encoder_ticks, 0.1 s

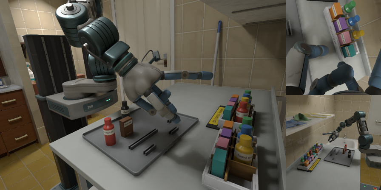R joints -24 70 23 108 -48 31 41, 638 -54 146, 53 37 -76, 57 -82 0, 34, tips 0 -27 158, 126 0 136, 0 26 157, 24 0 99. Torso joints 590. Base. Camera 808 -384 315, -60 74 -30, 79 61 -6
1772,2847,2310,3273,1502,2397,2516,34,0,-27,158,126,0,136,0,26,157,24,0,99,590,0,0,2048

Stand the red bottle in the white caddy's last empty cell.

1793,2922,2258,3358,1467,2444,2427,34,0,-27,158,127,0,135,0,26,157,24,0,99,590,0,0,2048
